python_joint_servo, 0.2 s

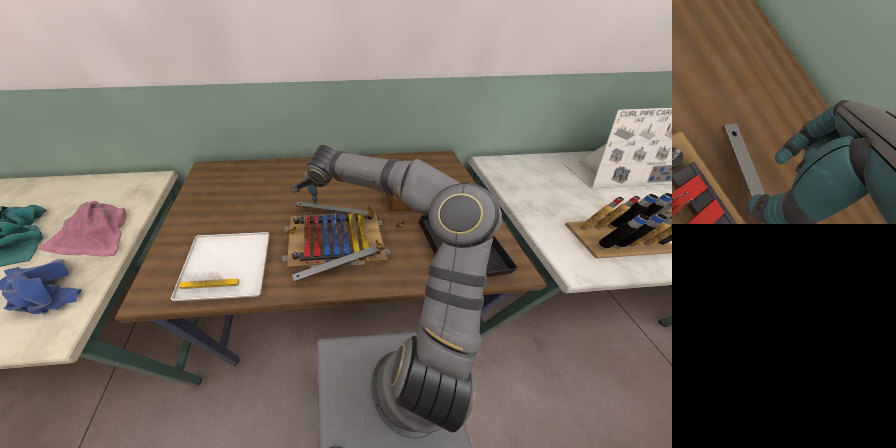R joints 27 44 68 90 -68 45 45, 569 188 123, -1 1 -100, 97 25 -1, 21, tips 13 15 104, 13 61 105, 5 37 62. Torso joints 508. Base. Head -4 50. Camera 16 154 636, 64 -5 -77, -7 -100 0
arm.servo_j([0.479, 0.773, 1.190, 1.569, -1.179, 0.794, 0.793])
arm.gripper.move(0.021)
arm.move_thumb(0.013, 0.015, 0.104)
arm.move_index(0.013, 0.061, 0.105)
arm.move_middle(0.005, 0.037, 0.062)
torso.move(0.508)
base.move(0.000, 0.000, 0.000)
head.move(-0.070, 0.871)

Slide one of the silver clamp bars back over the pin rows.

arm.servo_j([0.163, 0.792, 0.982, 1.353, -1.262, 1.002, 1.179])
arm.gripper.move(0.017)
arm.move_thumb(0.013, 0.018, 0.104)
arm.move_index(0.013, 0.057, 0.105)
arm.move_middle(0.006, 0.037, 0.062)
head.move(-0.071, 0.871)
